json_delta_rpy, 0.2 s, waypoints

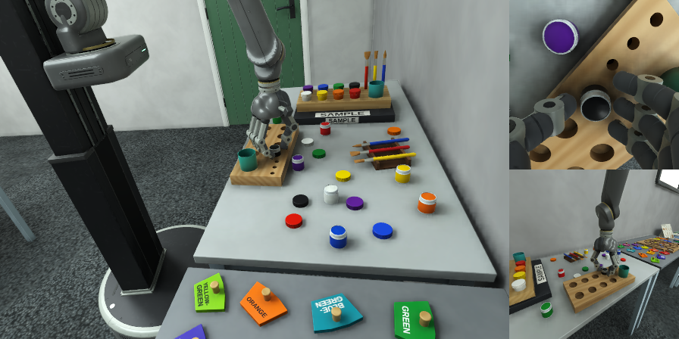R 541 -97 64, -3 -2 -100, -91 -42 3, 39, tips 0 -31 176, 30 28 177, 0 31 178, -30 28 177. Base. Camera 549 -961 530, -8 84 -53, 99 0 -14

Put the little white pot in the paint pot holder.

{"arm": {"position": {"x": 0.1, "y": 0.0, "z": 0.5}, "thumb": {"thumb_x": 0.0, "thumb_y": -0.9, "thumb_z": -0.2}, "index": {"index_x": 0.0, "index_y": 2.3, "index_z": 1.0}, "middle": {"middle_x": 0.0, "middle_y": -1.1, "middle_z": 0.1}, "ring": {"ring_x": 0.0, "ring_y": 1.8, "ring_z": 0.9}}}
